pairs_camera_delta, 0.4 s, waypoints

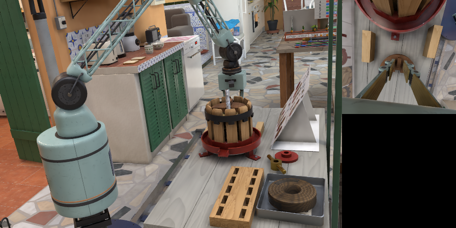R 315 28 1739, 12 94 33, -92 -1 38, 32. Base. Camera 690, -13 -94 -33

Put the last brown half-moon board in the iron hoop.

position x=+1 y=+6 z=+2 rotation rx=+0.2 ry=+0.0 rz=-0.1 | base forward=+0 left=+0 turn_left=+0.0
